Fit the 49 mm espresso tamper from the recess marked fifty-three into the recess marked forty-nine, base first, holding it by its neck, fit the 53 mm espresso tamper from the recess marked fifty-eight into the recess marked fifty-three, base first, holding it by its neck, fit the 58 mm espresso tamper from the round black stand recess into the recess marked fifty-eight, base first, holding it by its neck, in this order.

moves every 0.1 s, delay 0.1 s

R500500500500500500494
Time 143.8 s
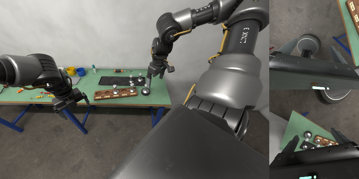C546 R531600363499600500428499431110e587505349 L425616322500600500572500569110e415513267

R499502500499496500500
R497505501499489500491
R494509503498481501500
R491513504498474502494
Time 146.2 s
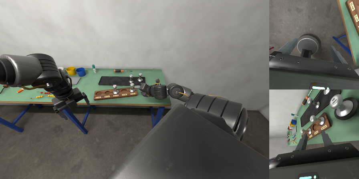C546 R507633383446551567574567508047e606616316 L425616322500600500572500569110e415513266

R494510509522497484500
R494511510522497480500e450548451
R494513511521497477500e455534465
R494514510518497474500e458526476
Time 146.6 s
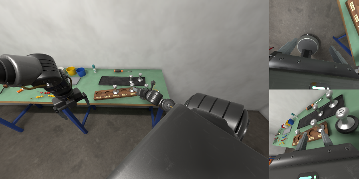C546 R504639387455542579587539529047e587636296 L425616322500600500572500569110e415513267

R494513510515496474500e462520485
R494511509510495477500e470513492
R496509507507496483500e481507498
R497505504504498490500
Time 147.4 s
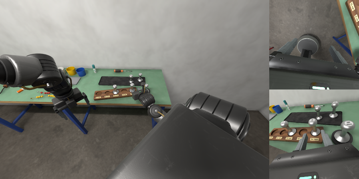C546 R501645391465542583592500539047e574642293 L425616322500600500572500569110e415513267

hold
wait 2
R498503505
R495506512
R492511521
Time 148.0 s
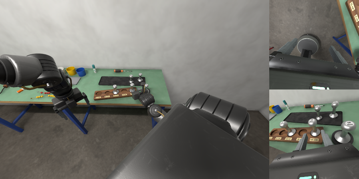C546 R500646394465542583592500539047e573642295 L425616322500600500572500569110e415513267

R489514527500500499500
R489515528e493496525
R490512524500500500489e498493526
R493509518e500494520
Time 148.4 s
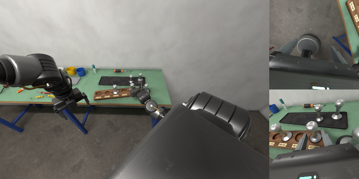C546 R496651403465542583592500539047e570641302 L425616322500600500572500569110e415513267

R496505511e498497510
R498502505e498500504
hold
hold
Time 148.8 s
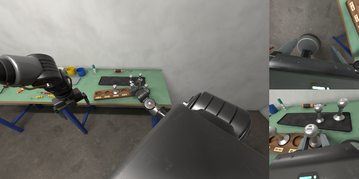C546 R494653408465542583592500539036e569640308 L425616322500600500572500569110e415513267

R500500500500500500464
hold
hold
R500500499
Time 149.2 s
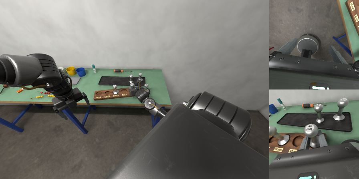C546 R494653408465542583592500539018e569640308 L425616322500600500572500569110e415513267

hold
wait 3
R500493500
R499485499500499500500
R492478499500497500500
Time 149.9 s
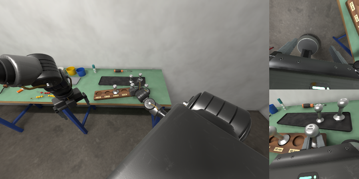C546 R494653407465543583592500539017e569640308 L425616322500600500572500569110e415513267

R482479497500495500500
R469486495501491500500
R460493494501488500500e485499511
R464501495500490500500e484500508
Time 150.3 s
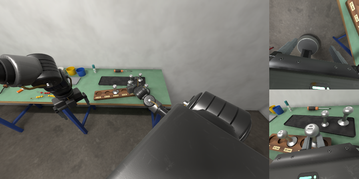C546 R487645407459542581589500546017e568638313 L425616322500600500572500569110e415513267

R474506495500494500500
R487508497500497500500
R496508498
R500507500
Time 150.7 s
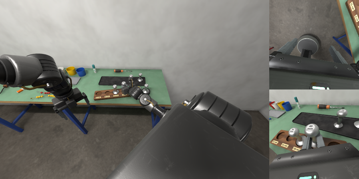C546 R476647405451542576584500554017e563639315 L425616322500600500572500569110e415513266

R500505500
hold
hold
hold
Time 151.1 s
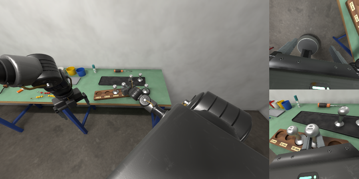C546 R476649405450542576584500555017e563639314 L425616322500600500572500569110e415513266

R499500499
R498500499500500501500
R498500499
R499500499
R499503499
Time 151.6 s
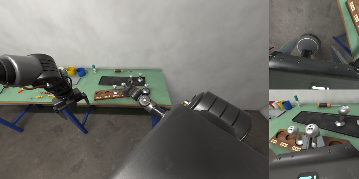C546 R475650405450542576584501555017e562639314 L425616322500600500572500569110e415513267

R500506500
R500508500
R500507499
R500504499
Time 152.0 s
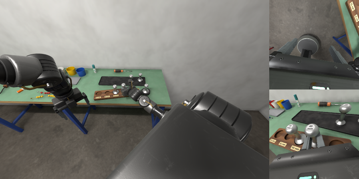C546 R475652405450542576584501555017e562639313 L425616322500600500572500569110e415513267

hold
hold
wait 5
R500499500500500500529
hold
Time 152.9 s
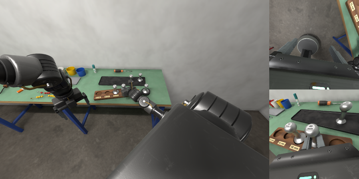C546 R475653405450542576584501555017e562639313 L425616322500600500572500569110e415513267

hold
hold
hold
hold
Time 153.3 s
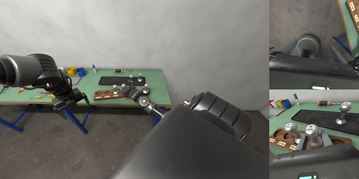C546 R475653405450542576584501555046e562639314 L425616322500600500572500569110e415513267

R502499496
R505496491
R509491483
R512486475500502500500e512504482
R505484470500503500500
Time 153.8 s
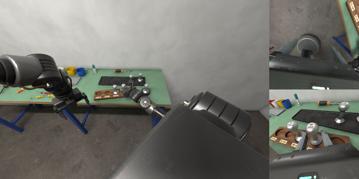C546 R477651401450542576584500555046e565640311 L425616322500600500572500569110e415513267

R487485469500504500500e487507487
R472491477500505500500e475504504
R465499489500505499500e469499519
R469504500e475494527
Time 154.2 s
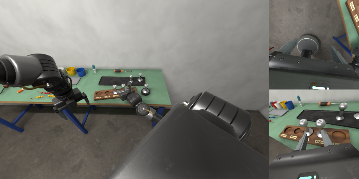C546 R472645389455542579587501549046e558642310 L425616322500600500572500569110e415513267

R478505507500502500500e485492526
R488505508e494492521
R495503505e499493515
R498502503500500499500e502495509
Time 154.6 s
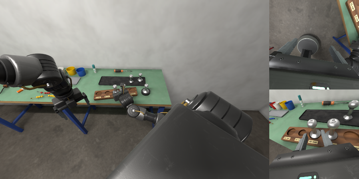C546 R463647391457542580588500547046e554638318 L425616322500600500572500569110e415513266

hold
hold
hold
hold
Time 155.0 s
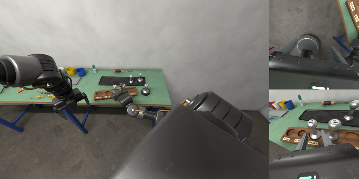C546 R463648392457542580588500547046e554638319 L425616322500600500572500569110e415513267

R497502505e501496509
R493506512e500491518
R489509519e498487525
R488511522500500500490e494488522
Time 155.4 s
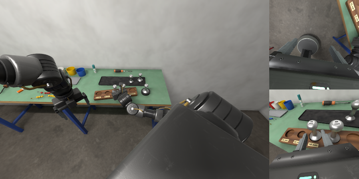C546 R461649395457542580588500547046e554636323 L425616322500600500572500569110e415513267

R490509519
R493506512
R497502505
hold
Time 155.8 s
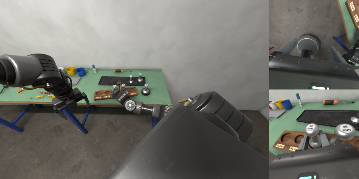C546 R457653402457542580588500547036e551633329 L425616322500600500572500569110e415513267

R500500500
R500500500500500500464
R500500500
hold
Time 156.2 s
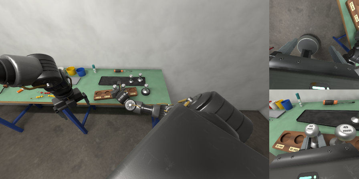C546 R457653402457542580588500547018e551633329 L425616322500600500572500569110e415513267

hold
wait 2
R500492500
R500484501
R501476507
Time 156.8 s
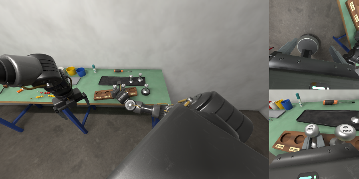C546 R457652402457542580588500547017e551633329 L425616322500600500572500569110e415513267

R503471513
R508468525500501500500
R514468534500502501500
R524472537500502500500e510490512
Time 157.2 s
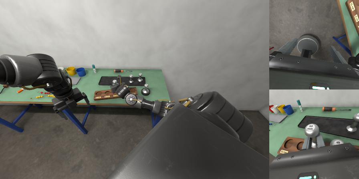C546 R459641408458542580588500547017e552629335 L425616322500600500572500569110e415513267

R532478533500502500500e516492507
R542486521500502500500e528495501
R548493507500503500500e537497494
R549503491501503500500e544499486
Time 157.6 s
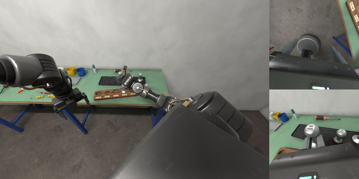C546 R471632421460543581590500544017e559625338 L426616322500600500572500569110e415513266

R542511478e543501480
R533521470500502500500
R525527469500502500500
R514527477500502500500
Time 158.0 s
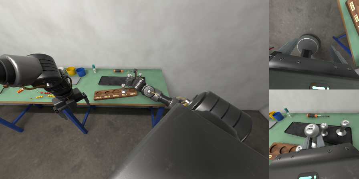C546 R489636414463542583591500541017e576626330 L425616322500600500572500569110e415513267

R507525486
R502519494
R500513498
R499507499
